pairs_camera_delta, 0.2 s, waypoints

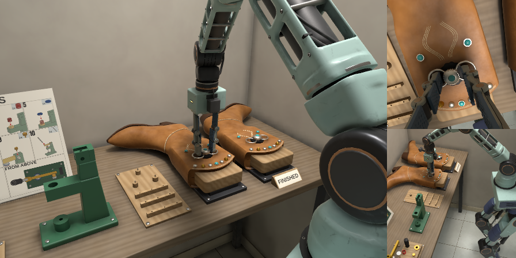R 36 53 932, -1 91 42, 89 -18 41, 36. Base. Camera 1345, 0 -91 -42

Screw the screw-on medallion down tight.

position x=-1 y=-2 z=-3 rotation rx=+0.2 ry=-5.7 rz=-3.2
